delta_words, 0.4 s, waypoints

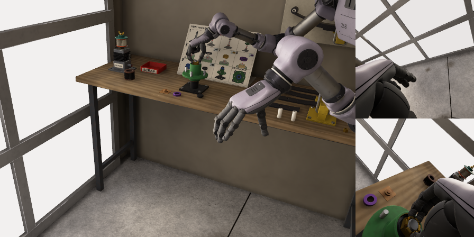R 110 491 1653, 0 100 0, -99 0 16, 20, tips 4 30 122, 22 64 125, 5 65 125, -12 41 57, -27 39 53. L 171 389 725, 0 100 0, 99 0 12, 96, tips 15 12 123, 26 -105 124, 5 -106 125, -16 -106 122, -40 -102 103. Base. Camera 644, 2 44 90, 100 -4 0

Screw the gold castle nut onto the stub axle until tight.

R up 1 away 2 cw 1 close 12t500499500i500500500m500501500r500500500l500501500 L down 1 away 1 tipaway 0 B500500500
